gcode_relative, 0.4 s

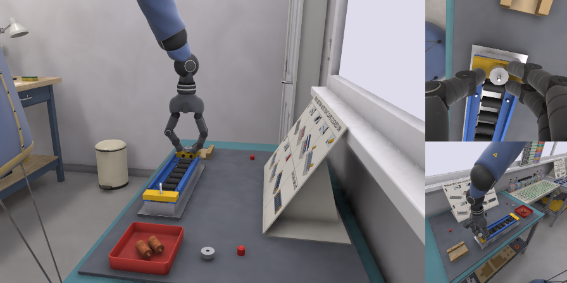R 669 122 91, 0 0 -100, 99 -10 0, 28, tips 0 -26 177, 15 24 178, -15 25 178. Base. Camera 665 -941 442, 8 95 -30, 100 -8 1

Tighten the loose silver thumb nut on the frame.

G91 G1 X0.6 Y2.4 Z-0.1 A0.1 B0.1 C-17.3 S15.2
M100 (thumb) 0.0 7.7 0.1
M100 (index) 0.0 -7.1 0.2
M100 (middle) 0.0 -5.7 0.0
